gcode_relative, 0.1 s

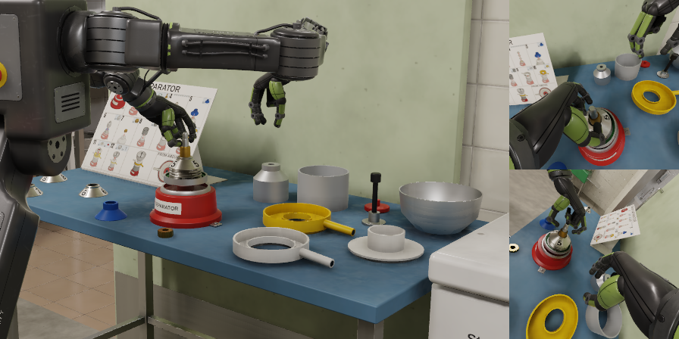R 497 -380 238, -1 0 -100, 50 87 0, 38, tips 15 20 124, 24 74 125, 6 73 125, -10 40 66, -21 39 59. L 451 -196 174, -7 -46 -88, -99 14 0, 26, tips 17 -19 107, 17 -75 108, 7 -44 68, -10 -40 60, -22 -40 54. Base. Camera -1216 -840 524, 94 27 -22, 28 -96 1

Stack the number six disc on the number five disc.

T1 G91 G1 X0.0 Y0.0 Z0.0 A0.0 B0.0 C0.0 S38.3
T2 G91 G1 X2.0 Y5.0 Z9.2 A0.0 B0.0 C-0.4 S27.6
T2 M100 (middle) 0.0 0.0 1.5
T2 M100 (ring) 0.1 1.0 0.1
T2 M100 (little) -0.8 -1.2 2.5
